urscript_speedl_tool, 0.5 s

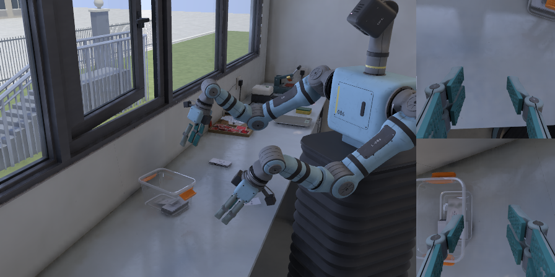R -68 569 1473, -36 93 4, 58 19 79, 54. L 66 616 1030, -47 83 29, 36 -11 93, 54. Camera 792, 1 35 94, 100 -2 0

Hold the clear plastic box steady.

speedl(in_tool([-0.001, 0.004, -0.005, 0.00, 0.00, 0.00]), a=5) # right
rq_move(140) # right
speedl(in_tool([0.000, 0.000, 0.000, 0.00, 0.00, 0.00]), a=5) # left
rq_move(141) # left
